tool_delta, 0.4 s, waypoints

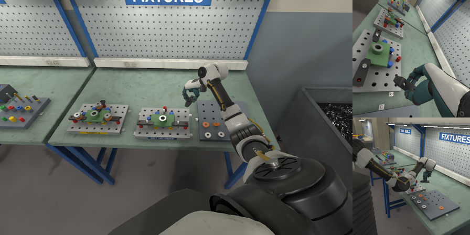R 77 558 595, 0 100 0, -87 0 49, 21, tips 15 29 124, 24 65 125, 6 64 125, -10 43 56, -22 41 51. Base. Head -30 50. Camera 1535, 0 77 64, 100 0 0

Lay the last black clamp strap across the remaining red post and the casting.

R575591500500500456485t501519494i499491497m499490496r500500500l500500500 B500500500
